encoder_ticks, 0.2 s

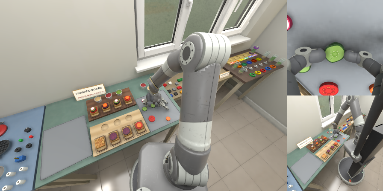R joints 2 32 17 121 -30 35 113, 499 98 10, 0 -3 -100, 0 -100 3, 32, tips 0 -29 157, 30 116 165, 0 26 159, -30 119 162. Torso joints 766. Base. Camera 15 159 778, 61 2 -79, 4 -100 0
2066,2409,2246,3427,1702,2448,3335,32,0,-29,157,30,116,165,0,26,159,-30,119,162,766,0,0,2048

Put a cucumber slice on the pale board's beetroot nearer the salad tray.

2066,2409,2246,3427,1702,2448,3335,22,0,-26,157,30,113,167,0,21,158,-30,112,168,766,0,0,2048
